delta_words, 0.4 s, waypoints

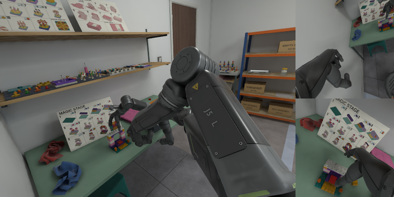R -281 504 872, -15 97 -17, -73 0 68, 94, tips 15 -7 124, 24 102 125, 6 102 126, -10 40 66, -21 39 59. L -13 245 312, 0 100 0, 98 0 -21, 28, tips 16 -17 106, 16 -77 107, 6 -44 74, -10 -40 66, -21 -39 60. Base. Camera 648, -3 34 94, 100 9 0

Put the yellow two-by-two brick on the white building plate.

R right 31 down 9 away 39 tipaway 4 ccw 5 tipright 2 close 37t500520500i500480500m500480500l500500500 L right 0 close 1t500501500i500499500m500500500l500500500 B500500500
